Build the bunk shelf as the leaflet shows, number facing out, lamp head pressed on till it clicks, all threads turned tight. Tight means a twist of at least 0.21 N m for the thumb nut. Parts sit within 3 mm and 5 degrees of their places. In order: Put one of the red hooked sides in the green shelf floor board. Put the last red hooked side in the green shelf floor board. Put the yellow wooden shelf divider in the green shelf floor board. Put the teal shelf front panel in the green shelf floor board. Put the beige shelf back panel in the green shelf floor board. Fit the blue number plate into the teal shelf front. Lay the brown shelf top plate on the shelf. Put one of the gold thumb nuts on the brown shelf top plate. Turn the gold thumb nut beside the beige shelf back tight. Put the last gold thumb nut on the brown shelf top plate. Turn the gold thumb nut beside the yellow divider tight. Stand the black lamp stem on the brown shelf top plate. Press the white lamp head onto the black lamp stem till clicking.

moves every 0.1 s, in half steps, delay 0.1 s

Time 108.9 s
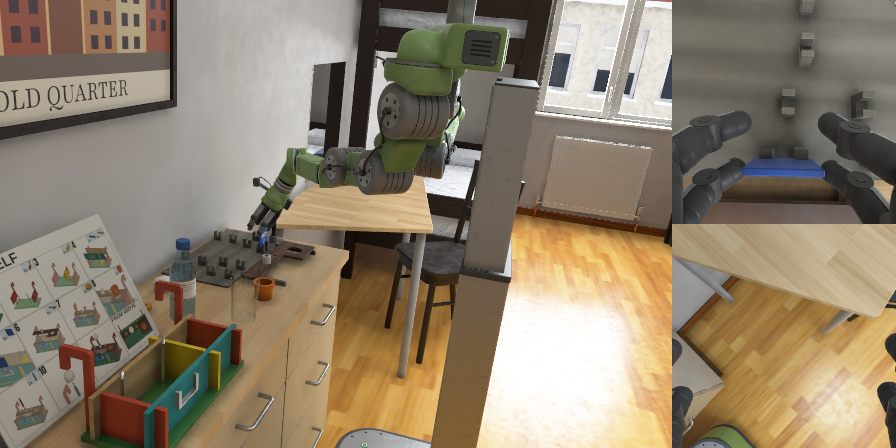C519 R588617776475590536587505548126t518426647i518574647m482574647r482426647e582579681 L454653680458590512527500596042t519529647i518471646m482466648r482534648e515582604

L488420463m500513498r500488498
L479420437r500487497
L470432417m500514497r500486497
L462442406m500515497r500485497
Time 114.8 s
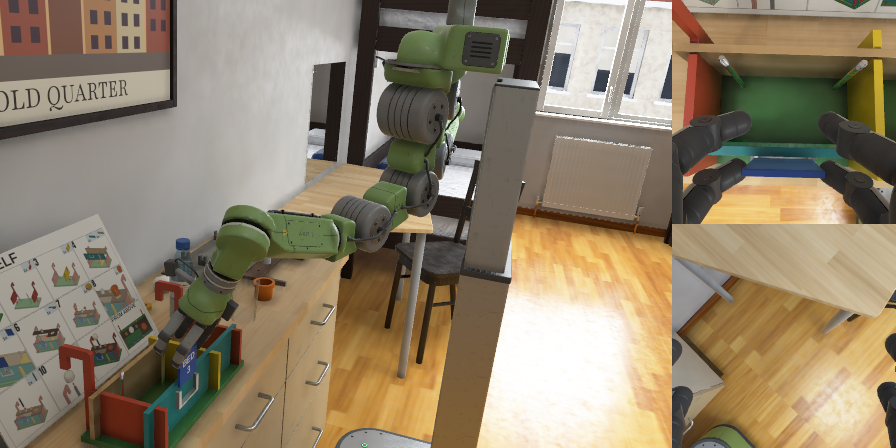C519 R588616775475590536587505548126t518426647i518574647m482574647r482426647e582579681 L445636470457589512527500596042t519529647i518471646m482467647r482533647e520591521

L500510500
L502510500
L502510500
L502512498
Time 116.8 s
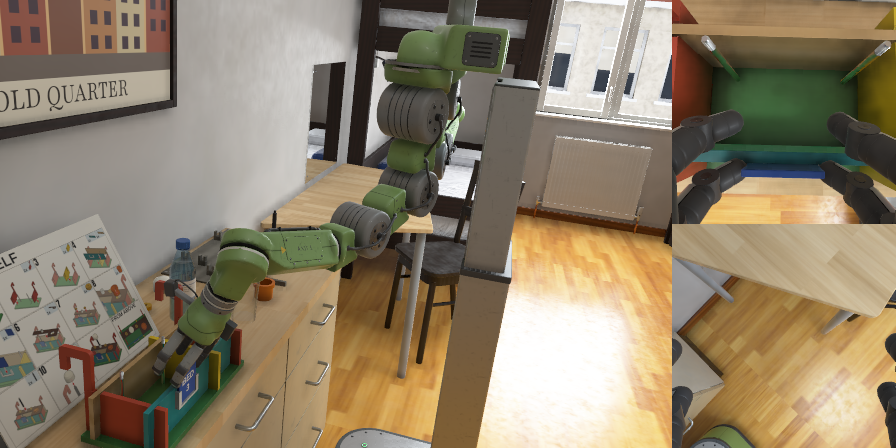C519 R588616775475590536587505548126t518426647i518574647m482574647r482426647e582579681 L445645470457590512527500596057t519537646i518464646m482467646r482533646e521594522

Lm500523493r500478493
Lm500521494r500479494
Lm500520494r500481494
Lm500518495r500482495
Lm500516496r500484496
Lm500515497r500485497
Lm500513497r500486497
Lm500512498r500488498
Lm500510498r500490498
Lm500509499r500491499
Lm500507499r500493499
Lm500505500r500494500
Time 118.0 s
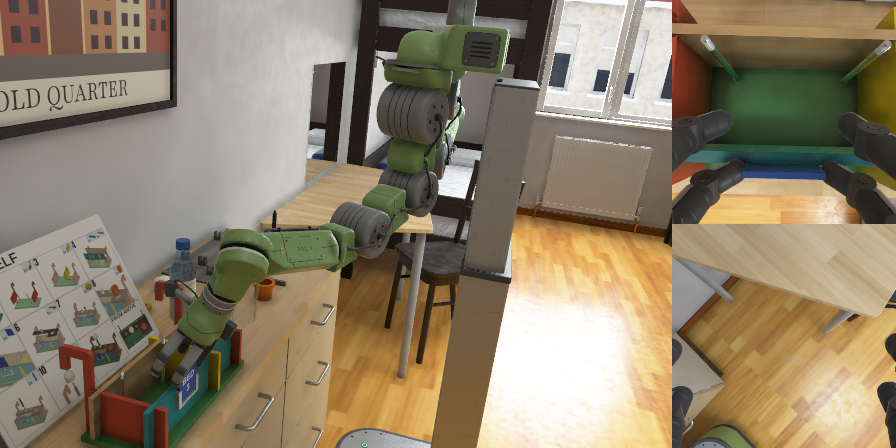C519 R588616775475590536587505548126t518426647i518574647m482574647r482426647e582579681 L445645470457589512527500596067t519542647i518459646m482466646r482534646e521594522

Lm500504500r500495500
Lm500502500r500497500
Lm500501500r500498500
Lm500500501r500499500
Lm500499501r500501500
Lm500498501r500502500
Lm500497500r500503500
Lm500496500r500505500
Lm500495500r500505500
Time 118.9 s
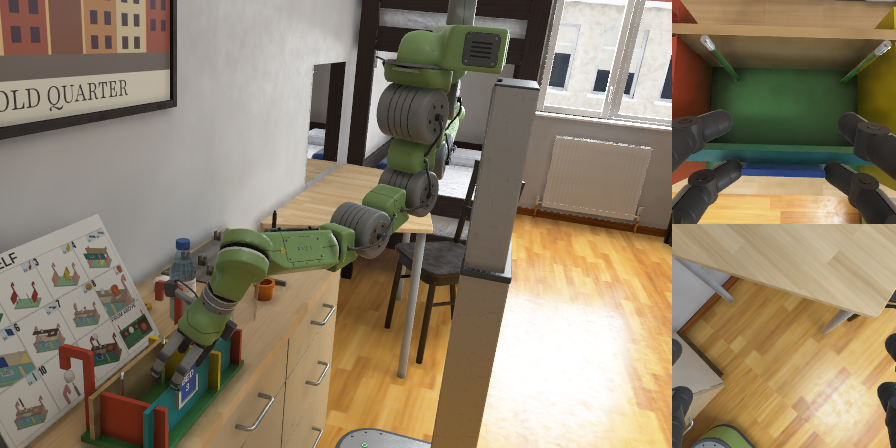C519 R588616775475590536587505548126t518426647i518574647m482574647r482426647e582579681 L445645470457590512527500596067t519542647i518459646m482462647r482538646e521594522

L500498498m500496500r500504500
L500486498m500496500
L500472500m500498500
L502466500
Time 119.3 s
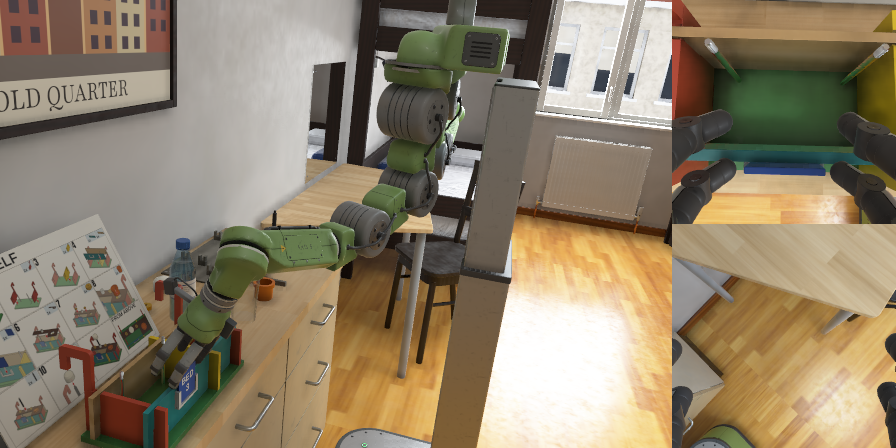C519 R588616775475590536587505548126t518426647i518574647m482574647r482426647e582579681 L445642470457590512527500596067t519542647i518459646m482458647r482541646e521593522

L502470500
L502482500
hold
hold
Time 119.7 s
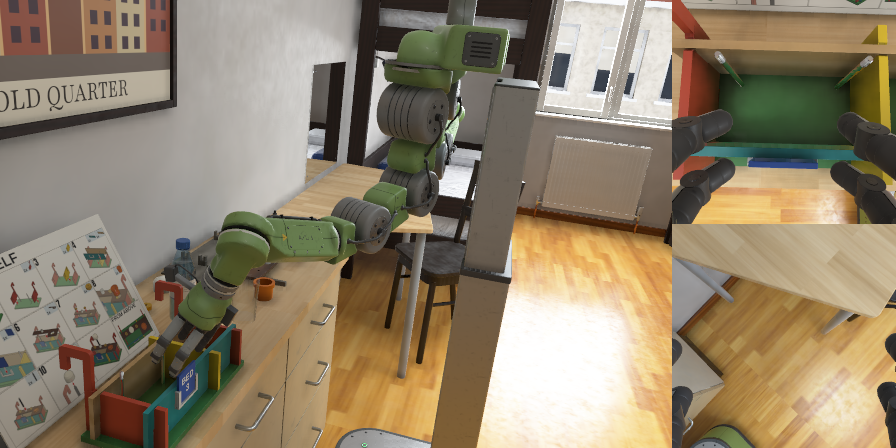C519 R588616775475590536587505548126t518426647i518574647m482574647r482426647e582579681 L445638470457589512527500596067t519542647i518459646m482458647r482541646e520592522

hold
Re500492498 L499490522500506498500t500499500i500502500m500502500r500498500e501488512
L496476550498512496500t500492499i500512499m500512499r500488499
L492464578498518496500t500498500i500502500m500502500r500498500
L494460596498522494500t500492499i500511499m500511498r500490499
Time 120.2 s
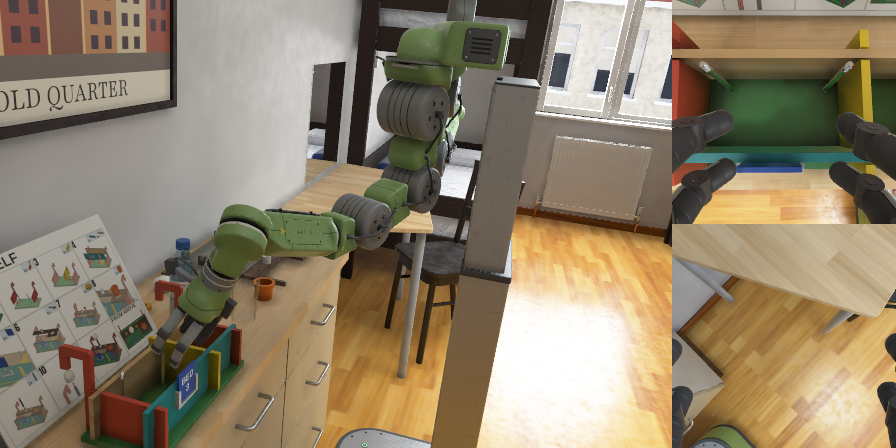C519 R588616775475590537588505548126t518426647i518574647m482574647r482426647e582578681 L444636475459590513531501595061t519539647i518462646m482461647r482538646e521590524

L493452602498524494500t500502500i500496501m500496500r500504501
L493452604498526492500
Re500498500 L491454604498526492500r500506501e501492530
L493458604498526494500i500497500
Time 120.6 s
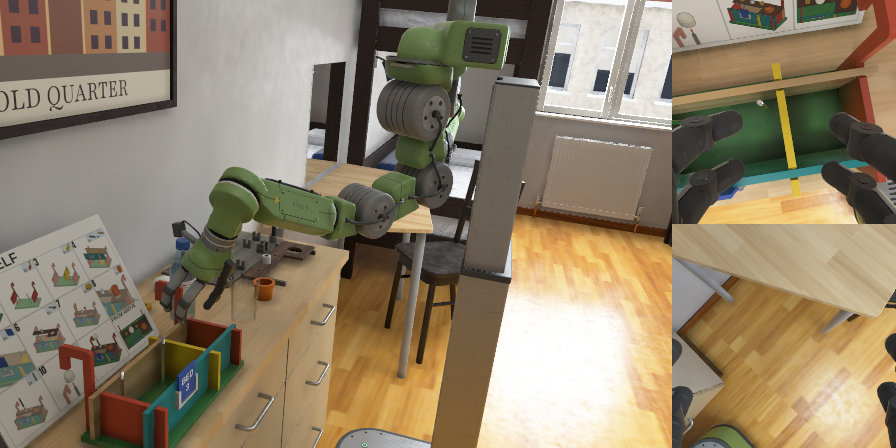C519 R588616775475590536588505548126t518426647i518574647m482574647r482426647e582578681 L443625499467593518549501587059t519538646i518463647m482462646r482537647e523586534

L495464606498526494500
L497468608498526494500
L499476610496526494500
L503482612496526494500
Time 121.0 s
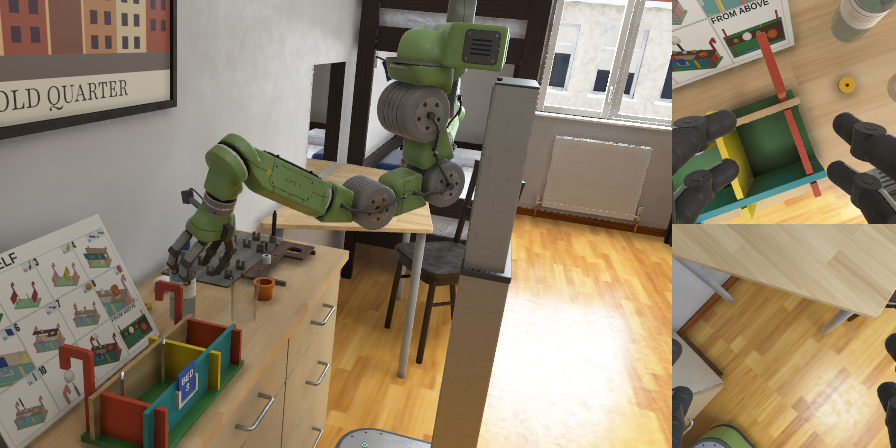C519 R588616775475590536588505548126t518426647i518574647m482574647r482426647e582578681 L442619519473594520562501578061t519539646i518461647m482461646r482539647e524584539

L505488612496526494500
L505492612498526494500
L507496612496526494500
L509502613496526496500
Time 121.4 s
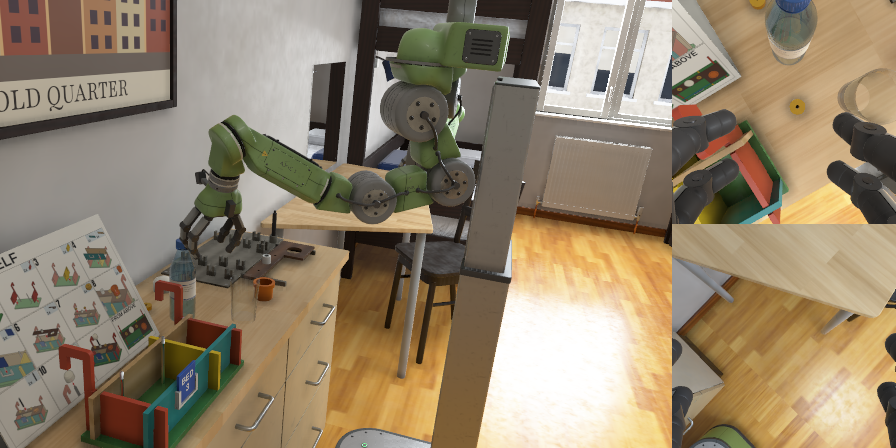C519 R588616776475590536588505548126t518426647i518574647m482574647r482426647e582578681 L443616544481596521576501565061t519539646i518461647m482461646r482539647e525584545

L511508613496526496500
L513510611496526496500
L515514611496524496500
L515518609496524496500
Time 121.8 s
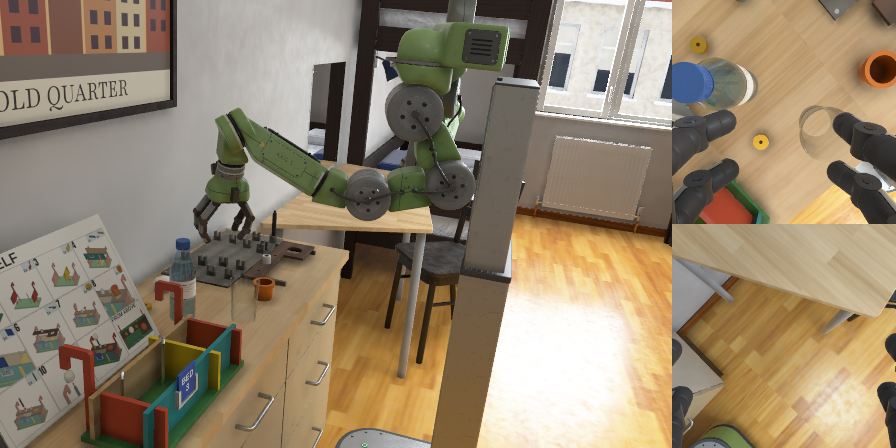C519 R588616776475590536588505548126t518426647i518574647m482574647r482426647e582578681 L445618568488597519587501550061t519539646i518461647m482461646r482539647e524583550

L517524607496526496500
L517526607494526498500
L519530605494524498500
L521536603496524498500
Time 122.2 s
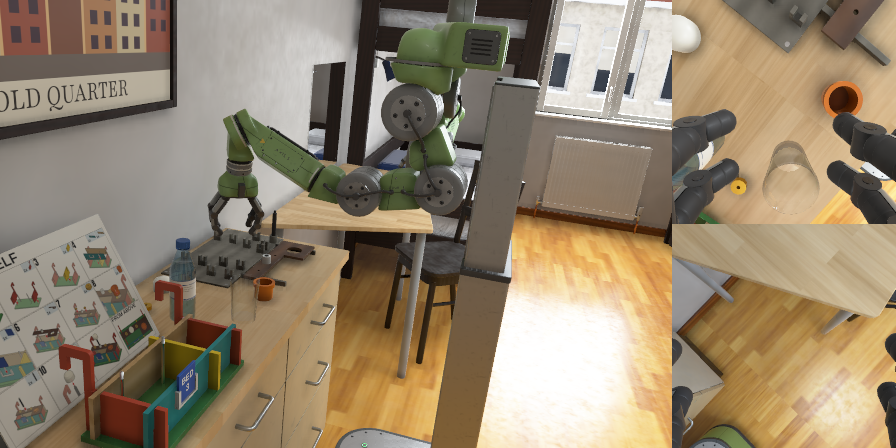C519 R588616776475590536588505548126t518426647i518574647m482574647r482426647e582578681 L449622592494599516594500533061t519539646i518461647m482461646r482539647e522584557

L521540601496526500500
L523544599494526500500
L526548597494524500500
L528552593496524500500
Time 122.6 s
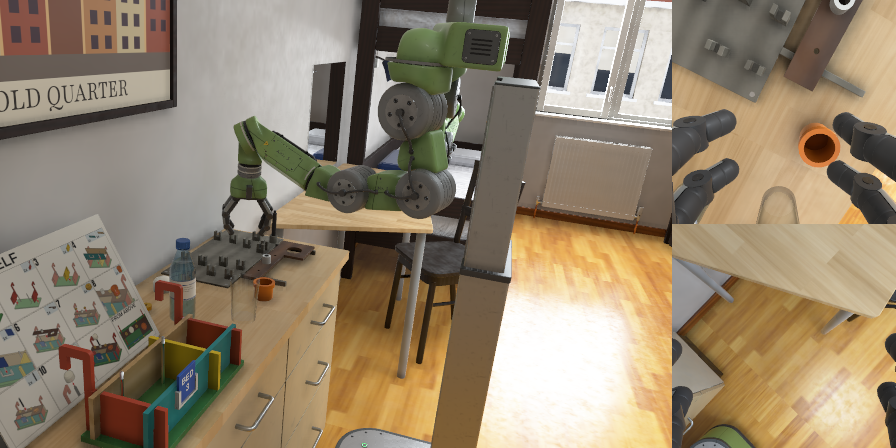C519 R588616776475590536588505548126t518426647i518574647m482574647r482426647e582578681 L453631614498599511599500515061t519539646i518461647m482461646r482539647e518585566

L528556591496526500500
L528560589494526500500
L528562587494524502500
L528562587496524502500
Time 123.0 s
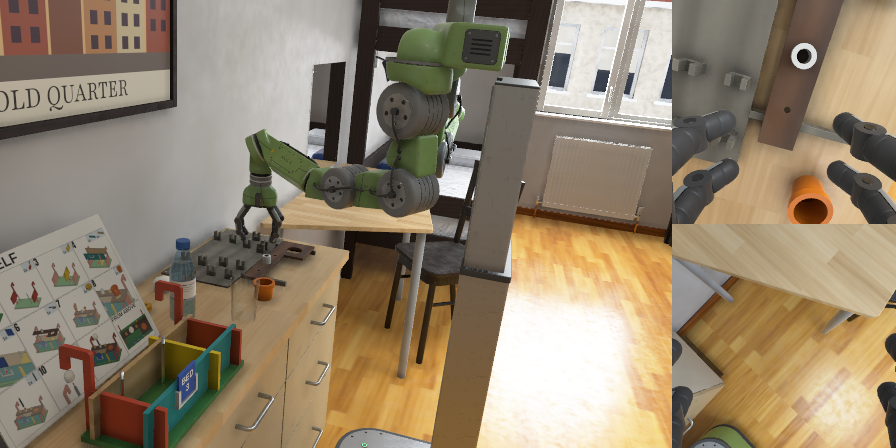C519 R588616776475590536588505548126t518426647i518574647m482574647r482426647e582578681 L459643634501600506600500496061t519539646i518461647m482461646r482539647e514587577

L528562585496524502500
L526558579496522502500
L521546563498518502500
L516532545500514502500
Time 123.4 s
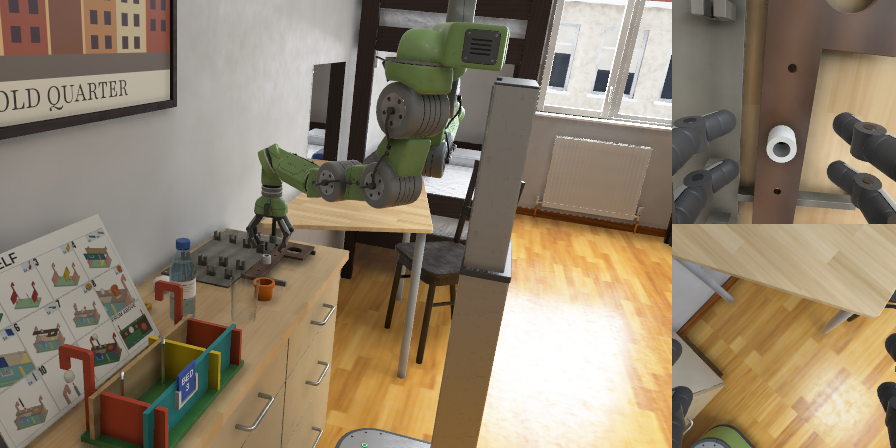C519 R588617776475590536588505548126t518426647i518574647m482574647r482426647e582578681 L466658655501600500597499477061t519539646i518461647m482461646r482539647e511587594

L509516520
L502504504
hold
L500498496500500500500
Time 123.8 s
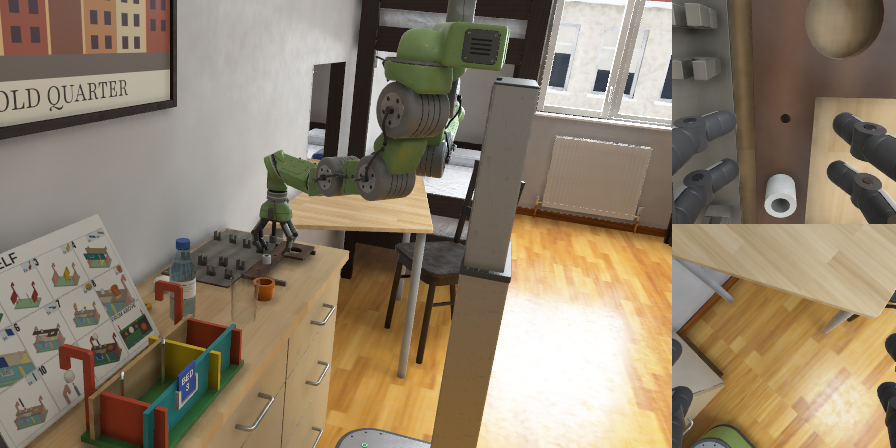C519 R588617776475590536587505548126t518426647i518574647m482574647r482426647e582578681 L467661659500600500596500473061t519539646i518461647m482461646r482539647e511586596

hold
hold
L500514498
L500528496
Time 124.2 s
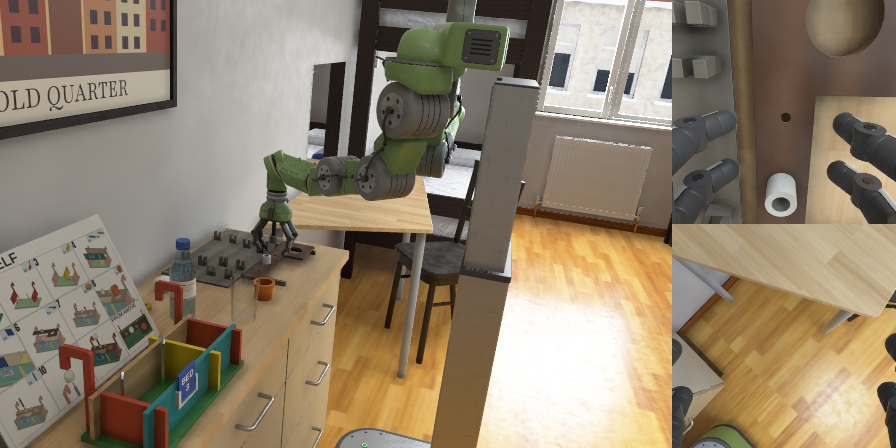C519 R588617776475590536587505548126t518426647i518574647m482574647r482426647e582578681 L467661659500600500596500473061t519539646i518461647m482461646r482539647e510586596

L500532496
L500526498
L502516496502500502500
hold
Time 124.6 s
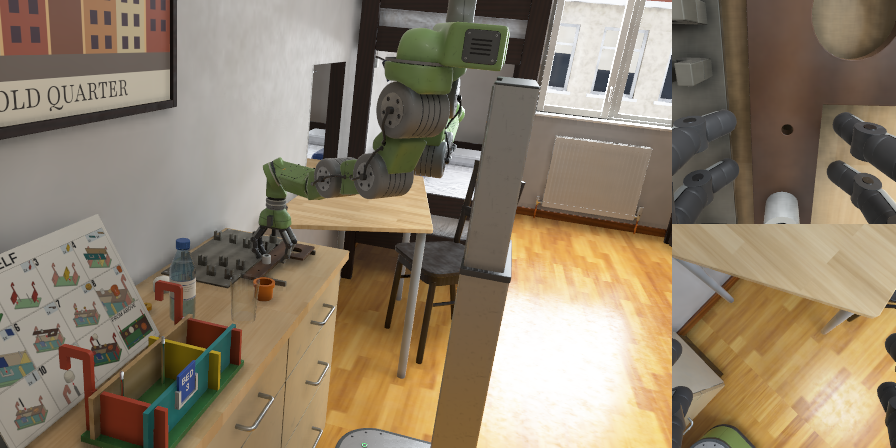C519 R588616776475590536588505548126t518426647i518574647m482574647r482426647e582578681 L467668659500600499596500473061t519539646i518461647m482461646r482539647e510588597

L502498498
hold
hold
hold
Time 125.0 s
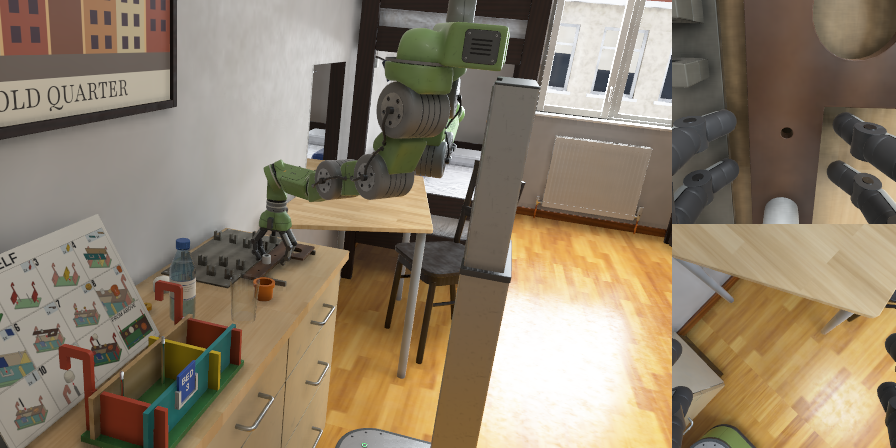C519 R588616776475590536587505548126t518426647i518574647m482574647r482426647e582578681 L467668659499600500596501473061t519539646i518461647m482461646r482539647e510588597

hold
hold
L502498496
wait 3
Lt500495500i500505500m500505500r500495500
hold
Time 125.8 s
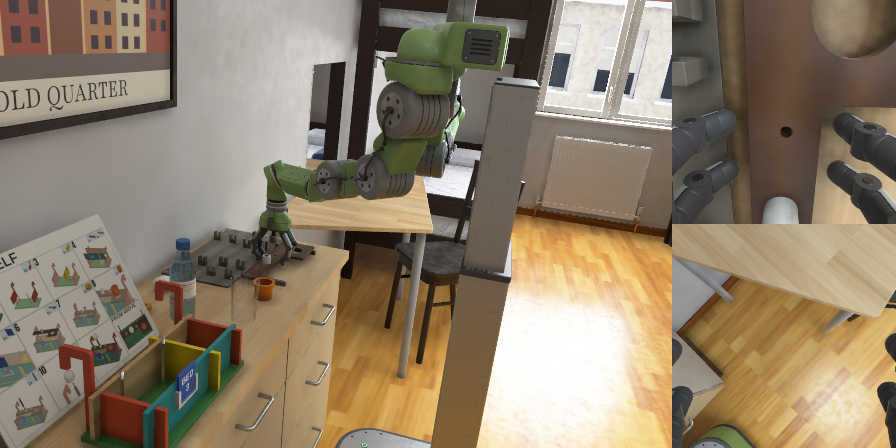C519 R588616776475590536587505548126t518426647i518574647m482574647r482426647e582578681 L467668659499600500596501473060t519538646i518462647m482462646r482538647e510589596

Lt500495500i500505500m500505500r500495500
Lt500495500i500505500m500505500r500495500
Lt500495500i500505500m500505500r500495500
Lt500496500i500505500m500505500r500495500
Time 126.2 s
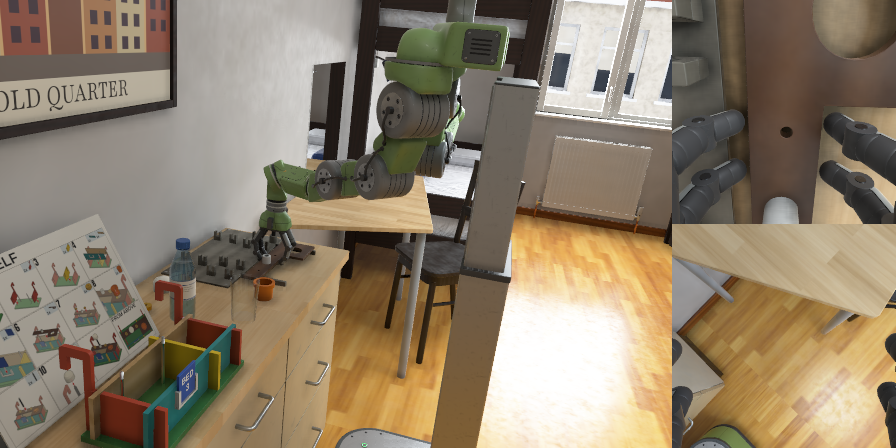C519 R588616776475590536587505548126t518426647i518574647m482574647r482426647e582578681 L467668659499600500596501473048t519532646i518467647m482467647r482533647e510589596

Lt500496500i500506500m500505500r500494500
Lt500501500i500506500m500505500r500494500
Lt500492498i500512497m500512497r500488497
Lt500475491i500535485m500535486r500465485
Lt500460480i500552468m500552469r500447467
Lt500457477i500556462m500555463r500443461
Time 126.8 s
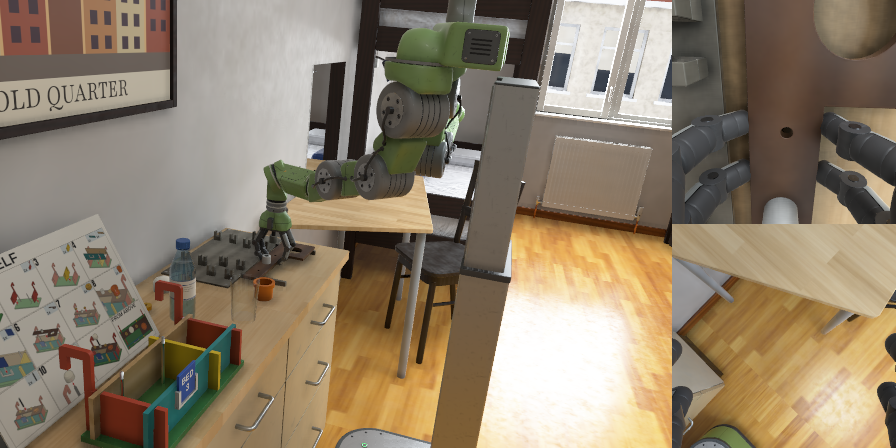C519 R588617776475590536587505548126t518426647i518574647m482574647r482426647e582578681 L467668659499600500596501473039t519528646i518472646m482472646r482528646e510589596

Lr500444462
Lt500459478r500445463
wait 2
L500472498
L500444496
L493418484504500502500
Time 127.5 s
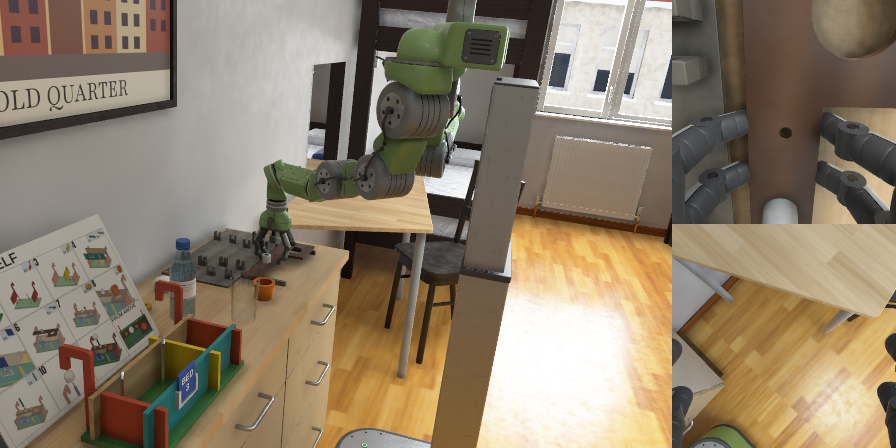C519 R588617776475590536587505548126t518426647i518574647m482574647r482426647e582578681 L467666659499600500596501473038t519527645i518472646m482472646r482527646e510588596

L485406469508500504500
L474406451512500509500
L465414436512500511500
L457426426511500513500
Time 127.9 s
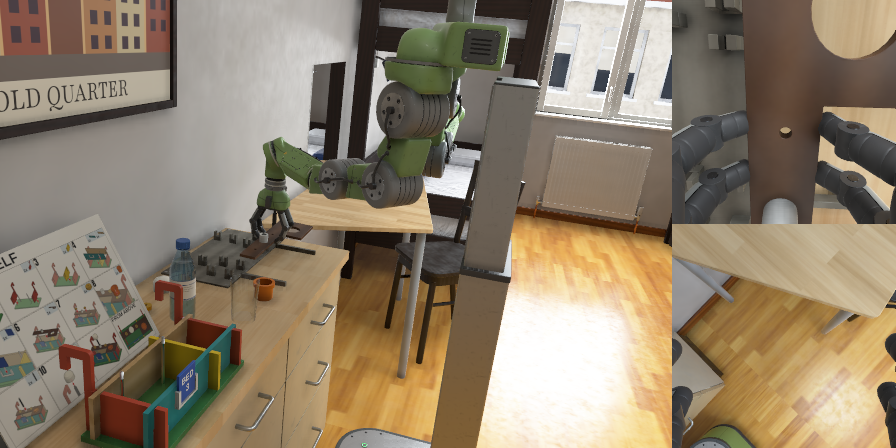C519 R588616776475590536587505548126t518426647i518574647m482574647r482426647e582578681 L463646652494600507596507473038t519527645i518472646m482472646r482527646e514587585

L454432422511500513500
L452436420509500512500e508506450
L452434420507500514500e508504458
L454438418503498514500e508500462
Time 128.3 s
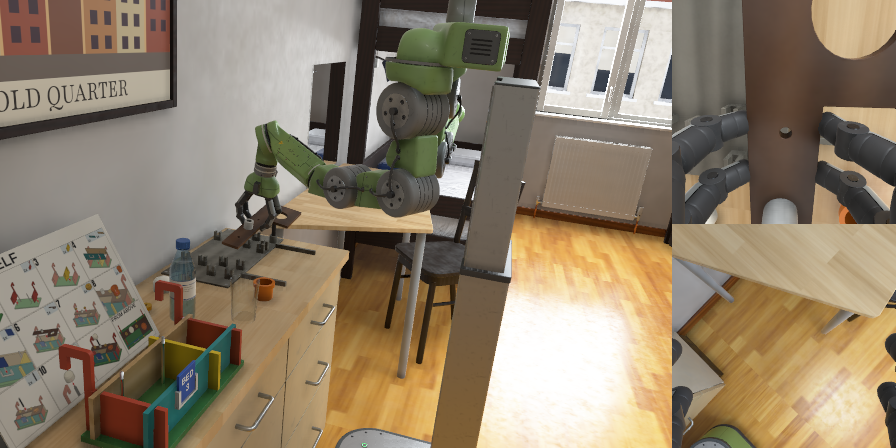C519 R588617775475590536587505548126t518426647i518574647m482574647r482426647e582578681 L452631636485598515595519474038t519527645i518472646m482472646r482527646e517588573

L456440416503498514500e506496464
L458444412501500514500e506498466
L460446408499500514500e505498468
L462452406497498512500e503496468
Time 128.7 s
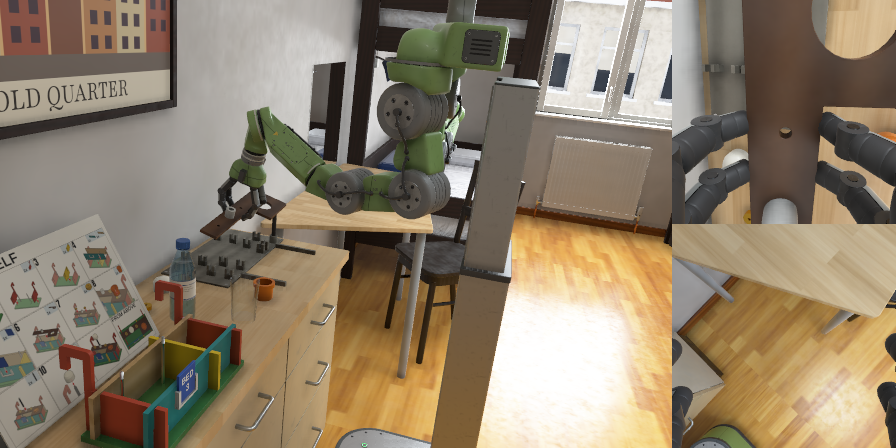C519 R588617776475590536587505548126t518426647i518574647m482574647r482426647e582578681 L444620621476595518593528475038t519527645i518472646m482472646r482527646e518587567

L466456404497498512500e503496472
L469462400496498510500e503496474
L471464397494498508500e499496476
L475468395492496508500e497498478
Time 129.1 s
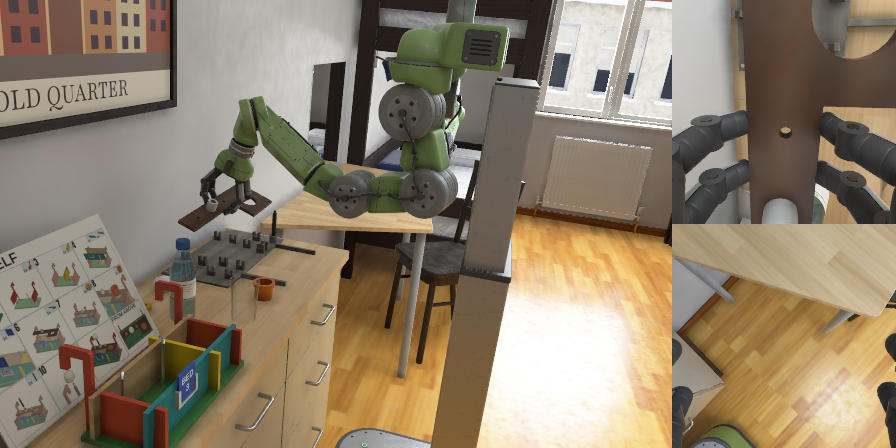C519 R588616776475590536587505548126t518426647i518574647m482574647r482426647e582578681 L435610598467593516590536475038t519527645i518472646m482472646r482527646e518587559

L477472395490496506500
L479478393490498504500
L483482393490498502500
L487488389488498497500
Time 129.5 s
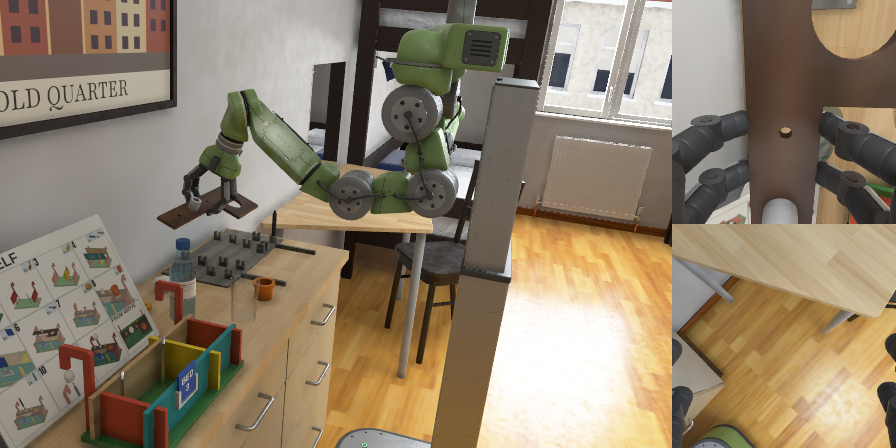C519 R588616776475590536587505548126t518426647i518574647m482574647r482426647e582578681 L430605575463593509589538474038t519527645i518472646m482472646r482527646e517585554

L489490389488498495500
L491496389488498495500
L495502388490496494500
L499508390490498492500
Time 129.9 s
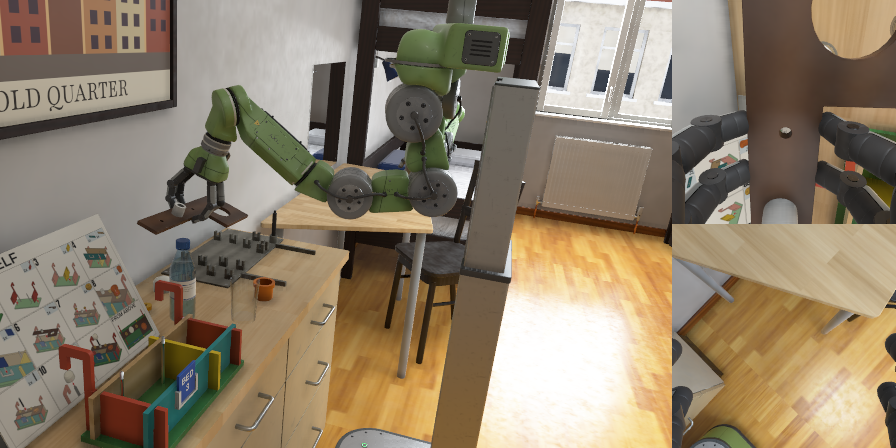C519 R588616776475590536587505548126t518426647i518574647m482574647r482426647e582578681 L428603555466594502590533472038t519527645i518472646m482472646r482527646e515584550

L503512390490498490500
L507520390493498488500
L511526392495498486500
L515532395497498484500
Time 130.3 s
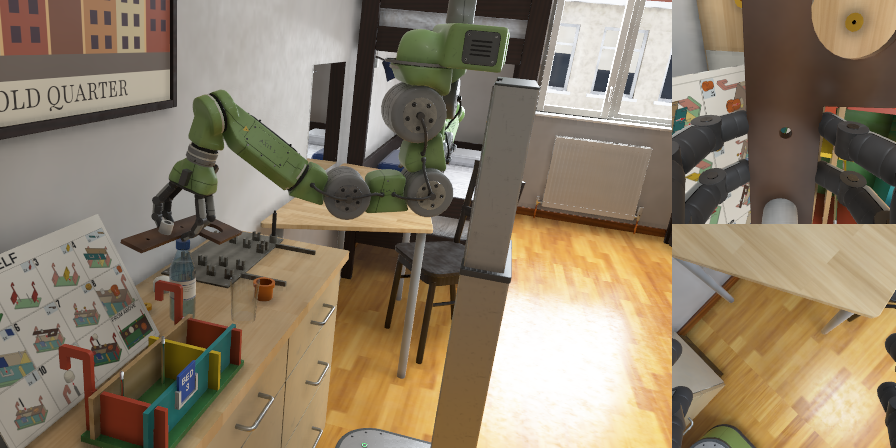C519 R588616775475590536587505548126t518426647i518574647m482574647r482426647e582578681 L428607528474597496593523472038t519527645i518472646m482472646r482527646e511582542

L519536397499500484500
L523540399499500484500
L523544399501500484500
L520548403503498482500
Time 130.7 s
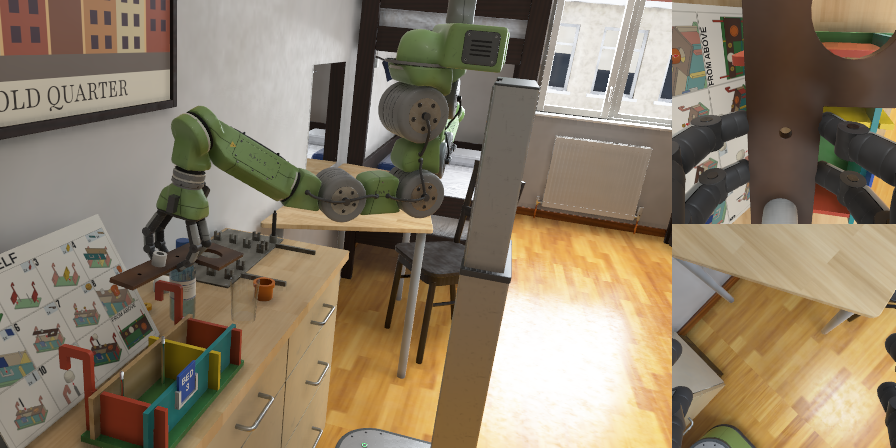C519 R588616775475590536587505548126t518426647i518574647m482574647r482426647e582578681 L432616507487599496595512472038t519527645i518472646m482472646r482527646e507581534

L516556409505498484500
L505570428505500486500
L496582452504500490500
L489572477502500494500
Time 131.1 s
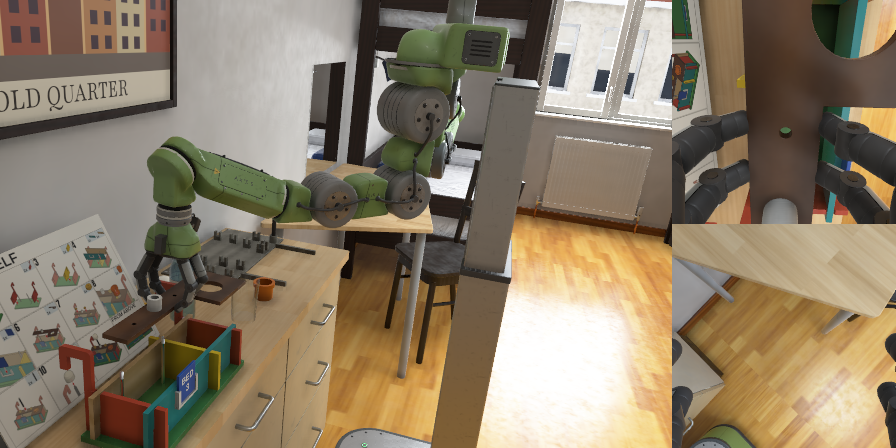C519 R588616775475590536587505548126t518426647i518574647m482574647r482426647e582578681 L435627491497600499596502472038t519527645i518472646m482472646r482527646e502582527

L490554496
L494526504
hold
hold
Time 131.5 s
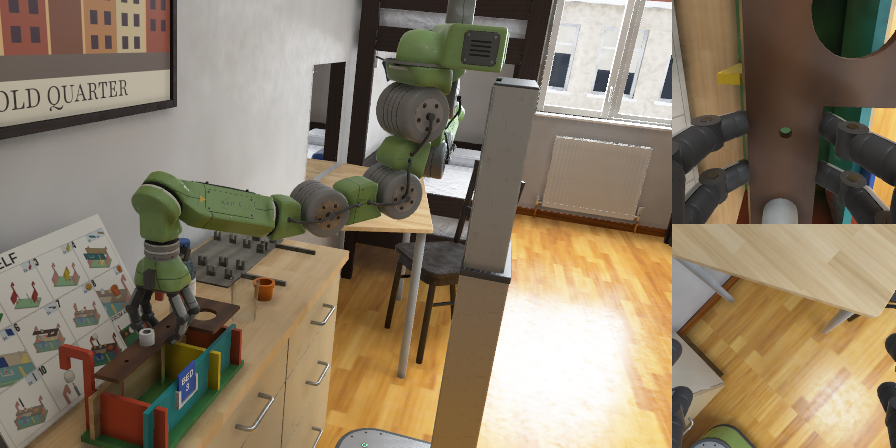C519 R587616775475590536587505548126t518426647i518574647m482574647r482426647e582578681 L433639488500600501596500472038t519527645i518472646m482472646r482527646e500586525

hold
hold
hold
L500500500
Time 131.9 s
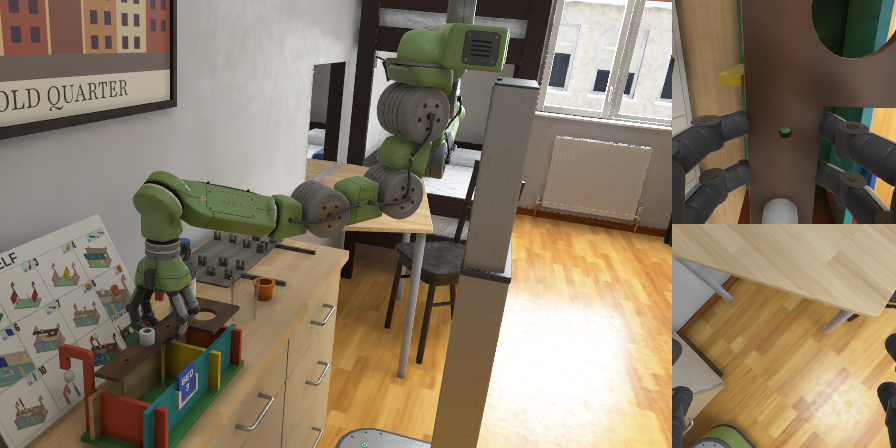C519 R588616775475590536588505548126t518426647i518574647m482574647r482426647e582578681 L433639488500600500596500472038t519527645i518472646m482472646r482527646e500586525

L500500502
hold
hold
hold
L498502500
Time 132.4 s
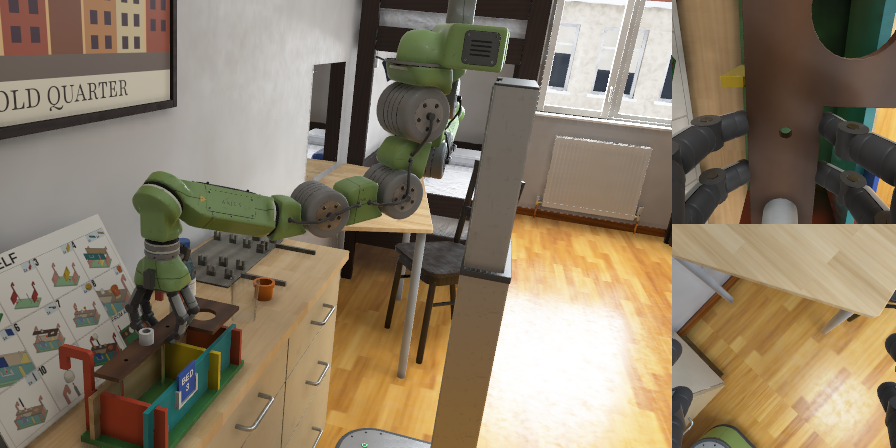C519 R588616775475590536587505548126t518426647i518574647m482574647r482426647e582578681 L433639488500600500596500472038t519527645i518472646m482472646r482527646e500586525

L492508500
L490510502
L494510502502500502500
L496504500
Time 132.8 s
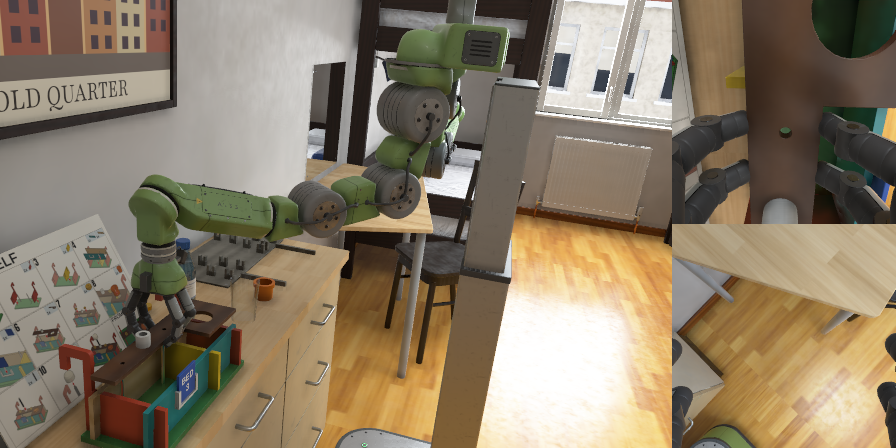C519 R587616775475590536587505548126t518426647i518574647m482574647r482426647e582578681 L431641489500600501596501472038t519527645i518472646m482472646r482527646e498586525

hold
hold
hold
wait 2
L502502500
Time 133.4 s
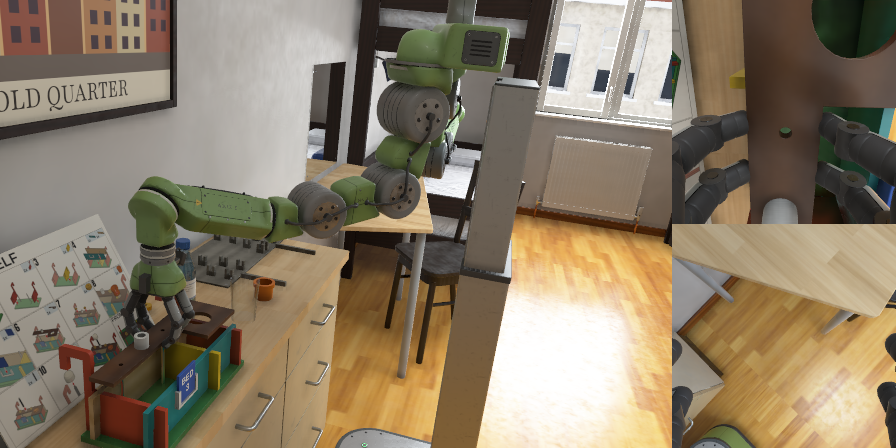C519 R588616775475590536588505548126t518426647i518574647m482574647r482426647e582578681 L430642489499600501596501473038t519527645i518472646m482472646r482527646e498587525

L502504500500500498500
L502508500
L502508500
L502508500
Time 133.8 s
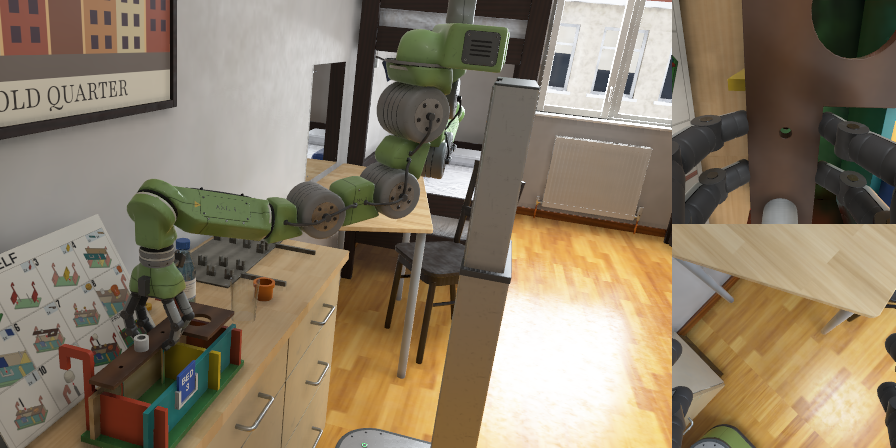C519 R588616775475590536587505548126t518426647i518574647m482574647r482426647e582578681 L430643489500600501596500473038t519527645i518472646m482472646r482527646e498587525

L502508500
L502508498
L502508498
L502508500
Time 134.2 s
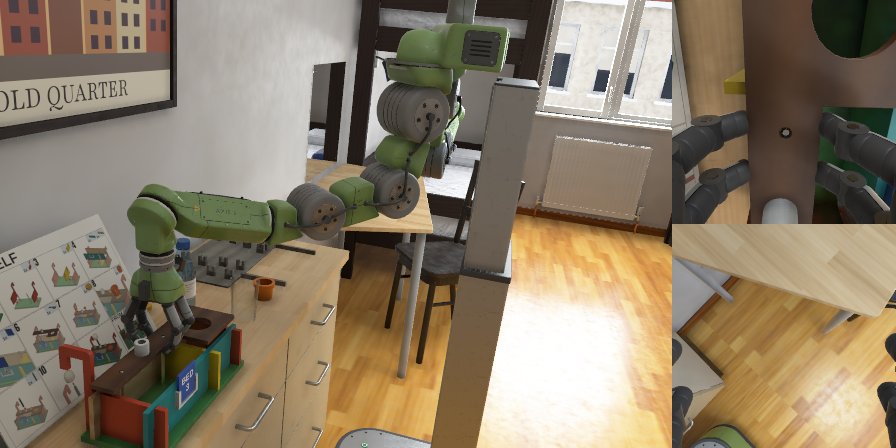C519 R588616775475590536587505548126t518426647i518574647m482574647r482426647e582578681 L430645489500600501596500473038t519527645i518472646m482472646r482527646e498588525

L502508500
L502508500
L502508498
L502510500
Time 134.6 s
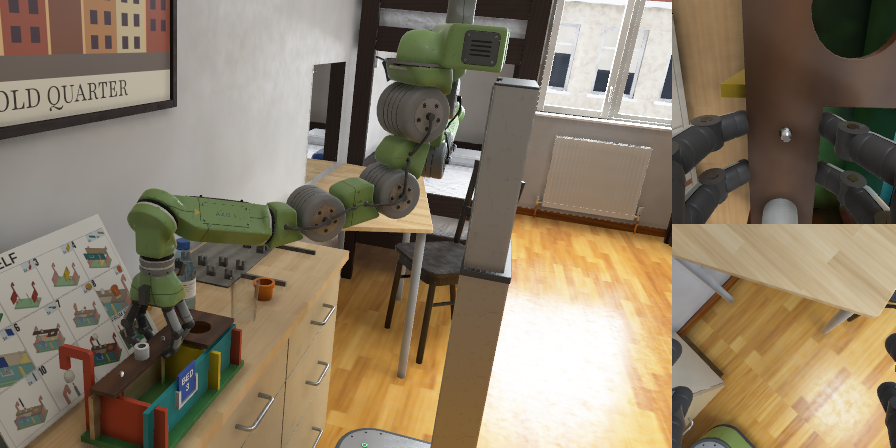C519 R588616775475590536587505548126t518426647i518574647m482574647r482426647e582578681 L430647489500600501596500473038t519527645i518472646m482472646r482527646e498589525

L502508500
L502506500
hold
hold
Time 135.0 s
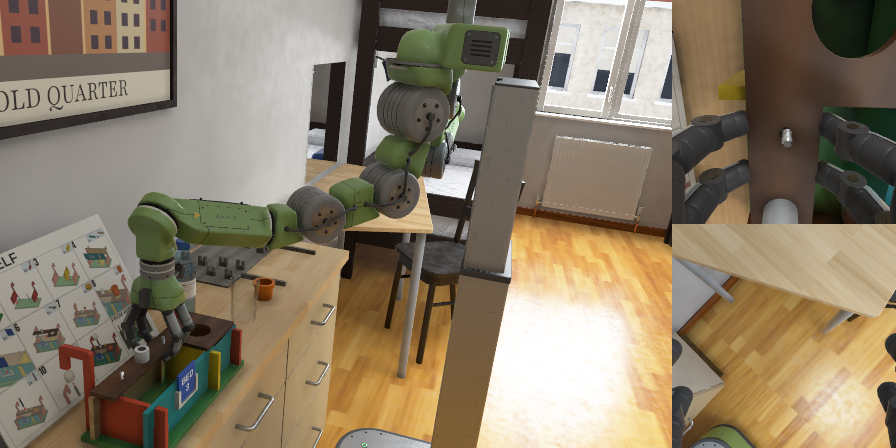C519 R588616775475590536588505548126t518426647i518574647m482574647r482426647e582578681 L430649489500600501596501473038t519527645i518472646m482472646r482527646e498589525

L502498498
hold
hold
hold
hold
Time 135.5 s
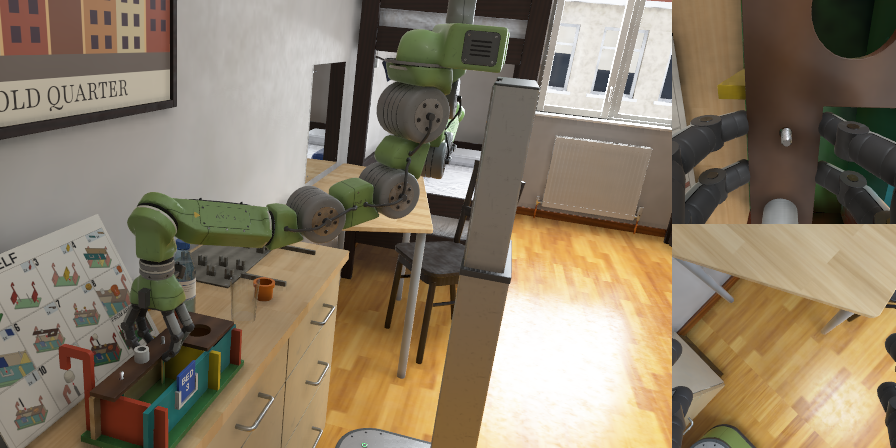C519 R588616775475590536587505548126t518426647i518574647m482574647r482426647e582578681 L430648489500600501596500473038t519527645i518472646m482472646r482527646e498589525

L502500500t499470488i501544478m501543479r501457479
Lt500491498i500515497m500514497r500486497
Lt500501500i500500501m500500501r500500501
Li500499500m500499500r500501500
Lt500501500i500499500m500499500r500501500
Lt500501499i500499499m500499499r500501499
Lt500506500i500493500m500494500r500506500
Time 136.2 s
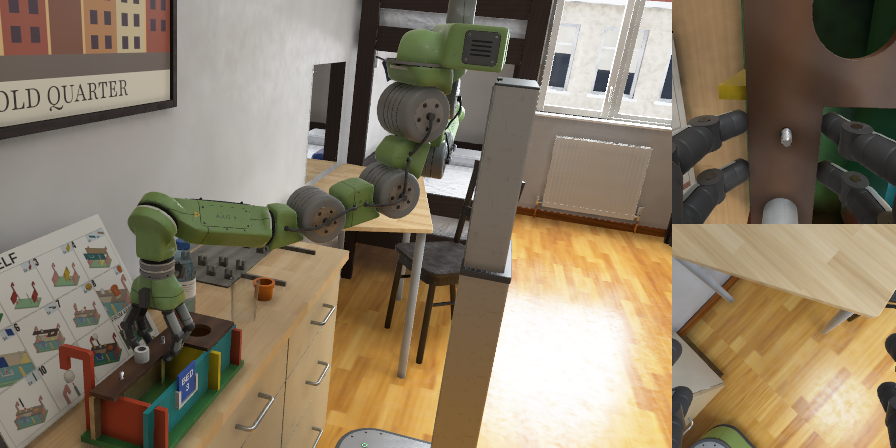C519 R588616775475590536587505548126t518426647i518574647m482574647r482426647e582578681 L430648489500600501596500473044t519530646i518470647m482470646r482530647e498589525

Lt500508501i500492500m500493500r500508500
Lt500506501i500494500r500506500
Lt500502501i500498500m500498500
L502494500
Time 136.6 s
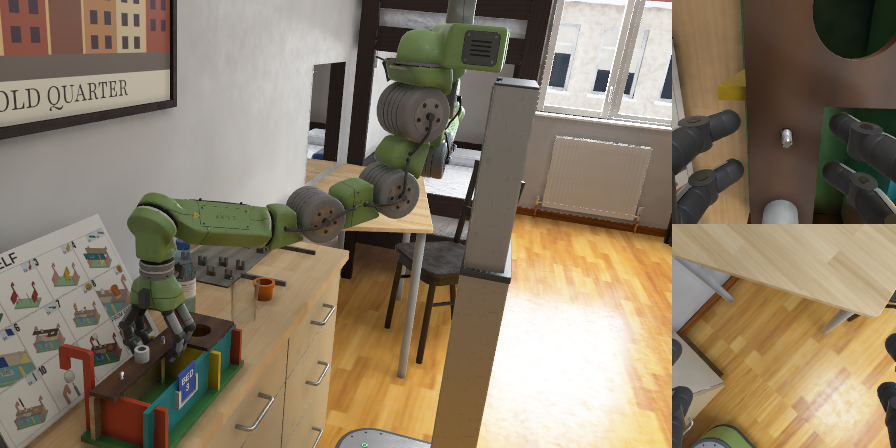C519 R588616775475590536587505548126t518426647i518574647m482574647r482426647e582578681 L430649489500600501596500473058t519537646i518463647m482463646r482537647e498589525

L502478500
L502462500
L502458498500498500500
L502462498
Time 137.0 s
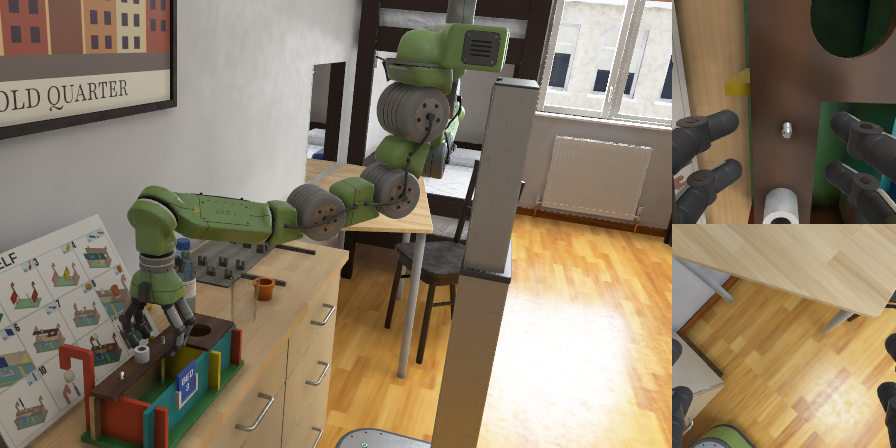C519 R587616775475590536588505548126t518426647i518574647m482574647r482426647e582578681 L430645489500600501596500473058t519537647i518463647m482463646r482537647e498587525

L502478498
hold
hold
L500496500t500499500i500501500
